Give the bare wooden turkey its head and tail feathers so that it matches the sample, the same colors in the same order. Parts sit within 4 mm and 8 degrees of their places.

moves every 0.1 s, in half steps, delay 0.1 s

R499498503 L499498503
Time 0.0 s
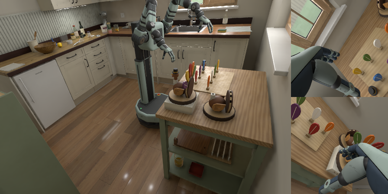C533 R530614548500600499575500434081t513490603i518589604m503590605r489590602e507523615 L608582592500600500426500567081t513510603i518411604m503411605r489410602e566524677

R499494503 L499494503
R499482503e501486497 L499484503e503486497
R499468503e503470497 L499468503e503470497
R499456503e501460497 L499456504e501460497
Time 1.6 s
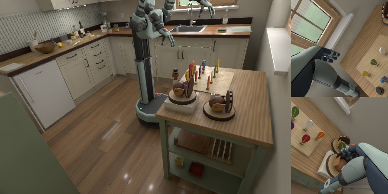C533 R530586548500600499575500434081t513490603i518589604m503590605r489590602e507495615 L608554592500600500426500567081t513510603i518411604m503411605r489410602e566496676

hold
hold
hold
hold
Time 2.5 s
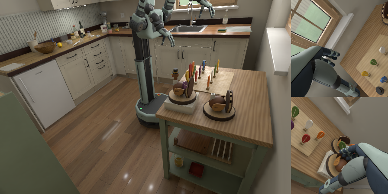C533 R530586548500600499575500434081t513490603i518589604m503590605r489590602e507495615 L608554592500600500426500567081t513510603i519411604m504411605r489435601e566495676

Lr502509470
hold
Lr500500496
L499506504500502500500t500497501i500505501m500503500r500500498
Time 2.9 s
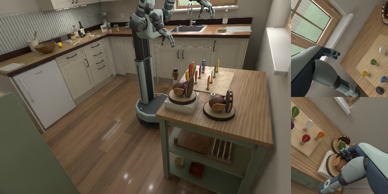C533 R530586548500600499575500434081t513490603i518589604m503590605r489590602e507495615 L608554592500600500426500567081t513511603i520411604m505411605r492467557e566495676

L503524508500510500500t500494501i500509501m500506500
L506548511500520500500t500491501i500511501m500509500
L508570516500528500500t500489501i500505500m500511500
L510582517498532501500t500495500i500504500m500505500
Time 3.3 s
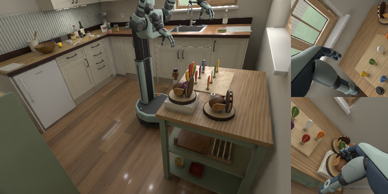C533 R529586548500600499575500434081t513490603i518589604m503590605r489590602e507495615 L609560593500600501431500572075t513505604i520420605m505416605r492467555e570496678

L510586517498534501500t500496500i500504500m500505500
L509586518500534500500t500497500m500503500
L509588518500534500500t500492500i500503500m500505500
L509586518500534500500t499500500i501500500m500501500
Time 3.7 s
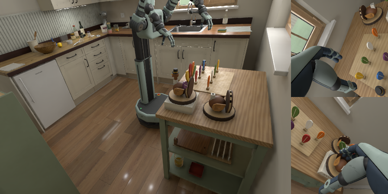C533 R530586548500600499575500434081t513490603i518589604m503590605r489590602e507495615 L611579597500600500451500587062t513498605i520425605m505423605r492467555e581501681

L509588518500534500500t500497500i500502500m500502500
L509588518500534500500t500502500i500499500m500499500
L509588518498534501500i500499500
L510586516498534501500t500501500i500499500
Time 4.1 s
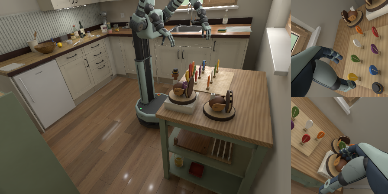C533 R530586548500600499575500434081t513490603i518589604m503590605r489590602e507494615 L613598600500600501476499597057t513495605i520426605m505426605r492467555e592510681

L510586516500534500500
L508586516500536500500
L508586516500534500500e539574490
L509584518499532498500m500501500e533574490
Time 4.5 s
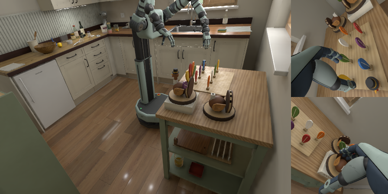C533 R530586548500600499575500434081t513490603i518589604m503590605r489590602e507494615 L616620604500600500505500600058t513496605i520425605m505425605r492467555e603527679

L506576517498530501500
L505560513500524500500
L503544509500518500500
L500526506500510500500
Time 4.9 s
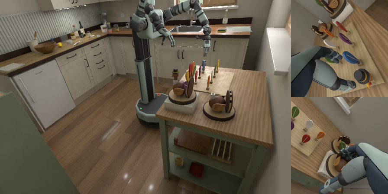C533 R530586548500600499575500434081t513490603i518589604m503590605r489590602e507495615 L618635606500600500524500597058t513496605i520425605m505426605r492467555e606537677

L499510503500504500500
hold
hold
hold
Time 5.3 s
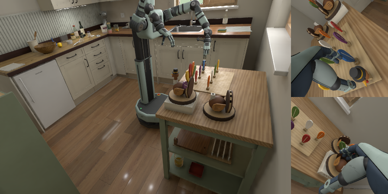C533 R530586548500600499575500434081t513490603i518589604m503590605r489590602e507495615 L618638607500600500529500596058t513496605i520425605m505426605r492467555e607540676

hold
hold
L496496501
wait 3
L498514505t500499500i500502500m500503500
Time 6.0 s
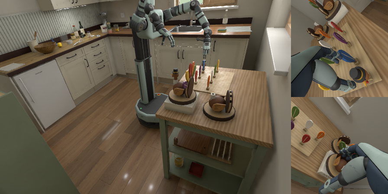C533 R530586548500600499575500434081t513490603i518589604m503590605r489590602e507495615 L618638607500600500529500596058t513496605i520425605m505426605r492467555e607540676

L496532508t500496500i500504500m500505500
L496544508i500504500m500505500
L498546505t500496500i500504500m500505500
L499538503499498498500t500496500i500504500m500505500
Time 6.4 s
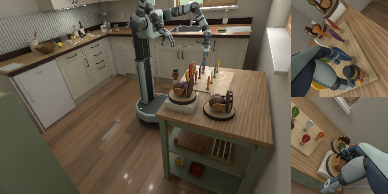C533 R530586548500600499575500434081t513490603i518589604m503590605r489590602e507495615 L617645608499600500529500596051t513493605i520429605m505430605r492467555e607544675

L498526501i500505500m500505500
Lt500496500i500505500m500505500
Lt500496500i500505500m500505500
Lt500496500i500505500m500505500
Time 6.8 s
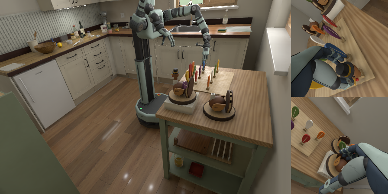C533 R530586548500600499575500434081t513490603i518589604m503590605r489590602e507495615 L617650608500600500528500596041t513489605i520434605m505436605r492467555e608549674

L499500503t500496500i500505500m500505500
Lt500496500i500506500m500505500
Lt500495500i500505500m500505500
Lt500495500i500506500m500505500
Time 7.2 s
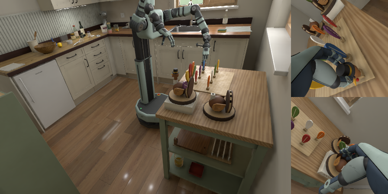C533 R530586548500600499575500434081t513490603i518589604m503590605r489590602e507495615 L617650608500600500528500596031t513485605i520440606m505442605r492467555e608549674

Lt500495500i500506500m500505500
Lt500494500i500506500m500501500
Lt500500499i500506500
Lt500496499i500502499m500503499
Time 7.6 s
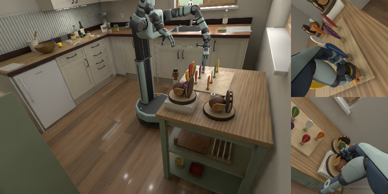C533 R530586548500600499575500434081t513490603i518589604m503590605r489590602e507495615 L617650608500600500528500596024t513481605i520446606m505444606r492467555e608549674

Lt500492498i499503498m500505498r500500499
Lt501488498i499503498m500505498r500500497
hold
L496494501
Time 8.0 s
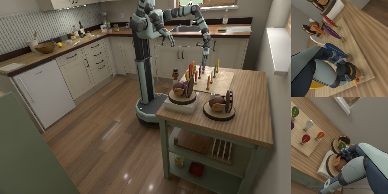C533 R530586548500600499575500434081t513490603i518589604m503590605r489590602e507495615 L617651608500600500528500596023t513481605i520446605m505445605r492467554e608549674

L496476501i499504499m500505498r500500498
L498454501r500500498
L500426500m500506498r500500498
L499404503i500505499r500500498
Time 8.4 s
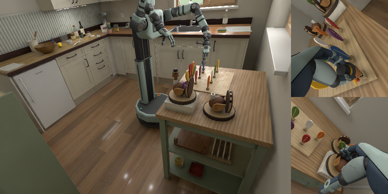C533 R530586548500600499575500434081t513490603i518589604m503590605r489590602e507495615 L617641608500600500528500596022t513481605i520446605m505445605r492467551e607541675

L497396503r500500498
L498398501t501489498r500499498
L498408501r500499498
L498424501
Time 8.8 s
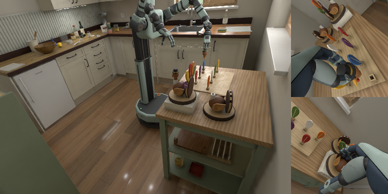C533 R530586548500600499575500434081t513490603i518589604m503590605r489590602e507495615 L617622608501600500528500596022t513481605i520447605m506445605r492466549e604529679

L498442501r500499499
L498460501
L498478501t501488497i499505498r500499499
Lm499507498r500499499
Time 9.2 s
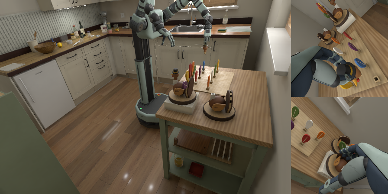C533 R530586548500600499575500434081t513490603i518589604m503590605r489590602e507495615 L617611608500600500528500596022t513480605i520447605m506445605r492465548e601521683

hold
Lt501488497
Li499506499
hold
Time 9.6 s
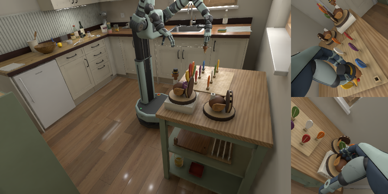C533 R530586548500600499575500434081t513490603i518589604m503590605r489590602e507495615 L617610608500600500528500596022t513480605i520447605m505445606r492464547e601521683

L497500503
hold
hold
hold
B501498500
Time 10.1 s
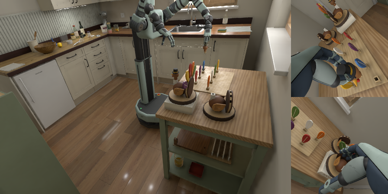C533 R530586548500600499575500434081t513490603i518589604m503590605r489590602e507495615 L617611608500600500528500596022t513480605i520447605m505445606r492464547e601521683

B503494500
B507487500
B510480499
B514474499
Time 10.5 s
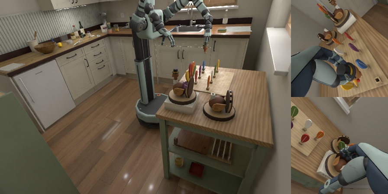C533 R529585546500600499575500434081t513490603i518589604m503590605r489590602e506495612 L617610606500600500528500596022t513480605i520447605m505446606r492464547e600521680

B517467499
B520461499
B523457499
B525452498
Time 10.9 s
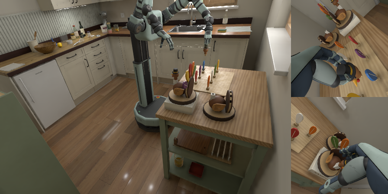C533 R524586527500600499574500433081t513490603i518589604m503590605r489590602e501495591 L612611587500600500529500596022t513480605i520447605m505446606r492464547e595521659

B527448498
B529445498
B530442498
B531439498
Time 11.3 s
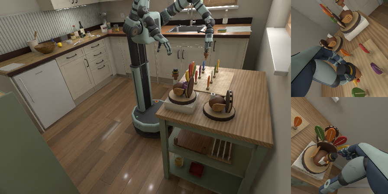C533 R518586505500600499574500433081t513490603i518589604m503590605r489590602e495495572 L606611564500600500529500596022t513480605i520447605m505446606r492464547e590521639

B532438498
B533438498
B533439498
Lt500488497 B532439498
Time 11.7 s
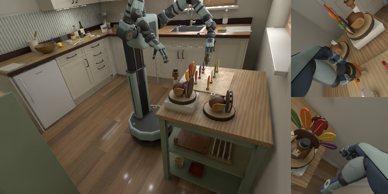C533 R508586471500600499574500432081t513490603i518589604m503590605r489590602e485495535 L597610529500600500530500595022t513480605i520447605m505446606r492464547e581521601

B531440499
L497498503 B529443499
B528447498
B526451498
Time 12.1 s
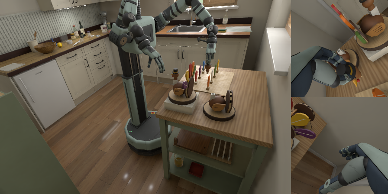C533 R501586445500600500573500432081t513490603i518589604m503590605r489590602e479495513 L590611504500600500530500595022t513480604i520447605m505445606r492464547e575520580

B524454498
B521460499
B518466499
B515471499
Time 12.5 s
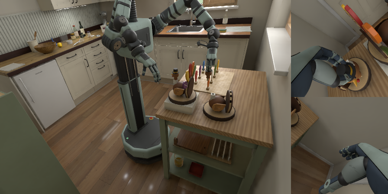C533 R494586423500600500573500432081t513490603i518589604m503590605r489590602e473495491 L583611481500600500531500595022t513480604i520447605m505445606r492464547e569520557

B511477499
B508485500
B505491500
hold
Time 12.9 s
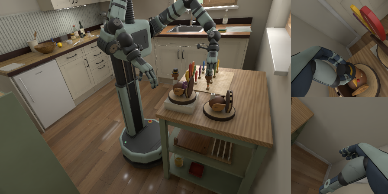C533 R491586411500600500573500432081t513490603i518589604m503590605r489590602e470495479 L580610469500600500531500595022t513480604i520447605m505445606r492464547e566520545

hold
hold
hold
hold
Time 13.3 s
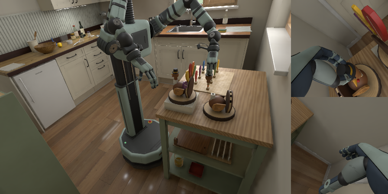C533 R491586412500600499573500432081t513490603i518589604m503590605r489590602e470495479 L580610469500600500531500595022t513480604i520447605m505445606r492464547e566520545

hold
hold
hold
hold
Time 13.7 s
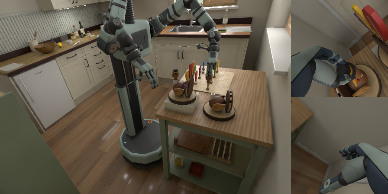C533 R491586411500600499573500432081t513490603i518589604m503590605r489590602e470495479 L580611469500600500531500595022t513480604i520447605m505445606r492464547e566521544

L500498500500490500500
L501500497500480500500
L500502494500472500500
L500502494500468500500
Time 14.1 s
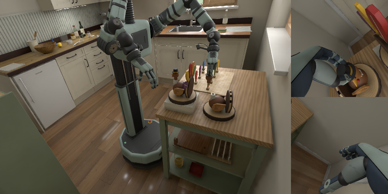C533 R491586411500600499573500432081t513490603i518589604m503590605r489590602e470495479 L580611469500600500524500597022t513480604i520447605m505445606r492464547e565520545

L500500494499466498500
L502500493499464498500
L502502495500464500500
L501502496500464500500
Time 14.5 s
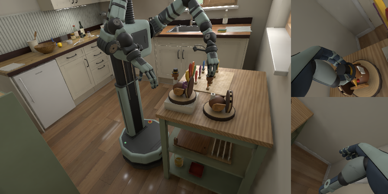C533 R491586411500600499573500432081t513490603i518589604m503590605r489590602e470495479 L581611467500600500498500600022t513480604i520447605m505445606r492464547e563518543

L502500493499464498500
L502500493499466498500
L500502494500466500500t500488498i498507498m501507497
L500502494500464500500
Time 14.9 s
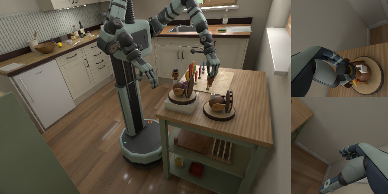C533 R491586411500600499573500432081t513490603i518589604m503590605r489590602e470495479 L582612465500600500471500596022t513480604i520447605m505445606r492464547e561516540

L500502494500464500500
L502502495500466500500
L502502495499466498500
L502502493499464498500
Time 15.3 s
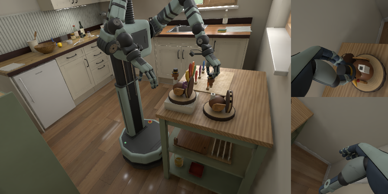C533 R491586411500600499573500432081t513490603i518589604m503590605r489590602e470495479 L582613464500600500446500584022t512481605i519447605m506446605r492464547e557516535

L502502493500464500500
L500502494500464500500
L501502496500464500500
L502500495500464500500
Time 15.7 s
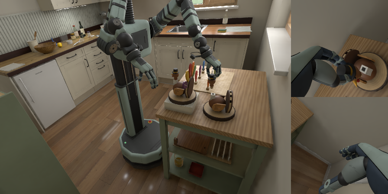C533 R491586411500600499573500432081t513490603i518589604m503590605r489590602e470495479 L583614462500600500425500567022t512481605i519447605m506446605r492464547e553517529

L502500495500466500500i499505498
L502502495499466498500
L502502495499464498500
L501502496500464500500
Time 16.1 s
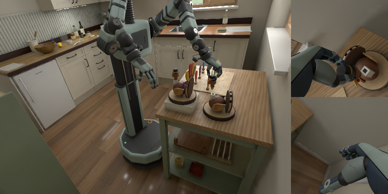C533 R491586411500600499573500432081t513490603i518589604m503590605r489590602e470495479 L584615460500600500410500544022t512481605i519447605m506446605r492464547e549520522

L501502496500466500500
L502502495500470500500
L501502496500474500500
L501500497500480500500
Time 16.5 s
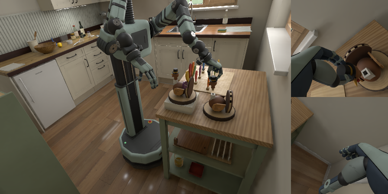C533 R491586411500600499573500432081t513490603i518589604m503590605r489590602e470495479 L584615458500600500402500520022t512481605i519447605m506446605r492464547e545525516

L500500500500486500500
L501498502499492498500t502487497
L499498503500496500500
hold
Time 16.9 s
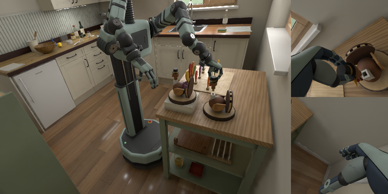C533 R491586411500600499573500432081t513490603i518589604m503590605r489590602e470495479 L585616458500600500400500508022t512481605i519447605m506446605r492464547e543528513

hold
hold
hold
L501498504
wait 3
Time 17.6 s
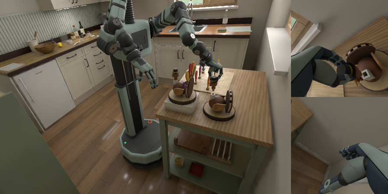C533 R491586411500600499573500432081t513490603i518589604m503590605r489590602e470495479 L585616458500600500400500508022t513481605i519447605m506446605r492464547e543528513

L501500504
L503504501499502503500
L502508499499504504500
L502508499499504504500
L504508499499504504500
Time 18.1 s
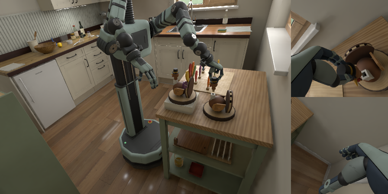C533 R491586411500600499573500432081t513490603i518589604m503590605r489590602e470495479 L585617457498600500400498510022t513481605i519447605m506446605r492464547e544528513

L504508501499504504500
L503508501499502504500
L501510502499502504500
L499510503
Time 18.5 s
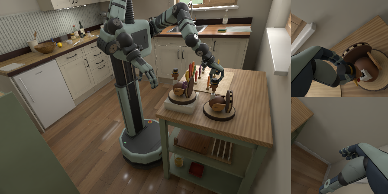C533 R491586411500600499573500432081t513490603i518589604m503590605r489590602e470495479 L586619456494600500401494512022t513481605i519447605m506446605r492464547e545530513

L499508503t500487497i500505499m499507497
L499508503
L499508503
L499510503
